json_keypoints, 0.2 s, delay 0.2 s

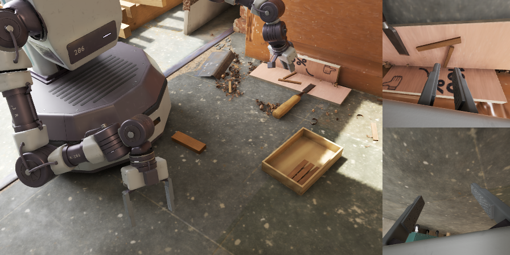R 505 -215 104, 34 -34 -88, 31 92 -24, 104. L 454 654 50, 14 41 -90, -95 31 0, 26. Camera 980 -510 862, -52 54 -66, 77 63 -10
{"right": {"points": [464.1, -173.8, 209.2, 485.8, -272.1, 119.2, 523.7, -158.0, 89.0]}, "left": {"points": [437.2, 604.7, 158.4, 432.2, 661.6, 50.4, 475.6, 647.3, 50.5]}}

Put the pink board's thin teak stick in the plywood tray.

{"right": {"points": [464.1, -173.8, 208.2, 485.8, -272.2, 118.2, 523.7, -158.1, 88.0]}, "left": {"points": [438.3, 610.3, 147.2, 433.3, 667.1, 39.2, 476.7, 652.8, 39.4]}}
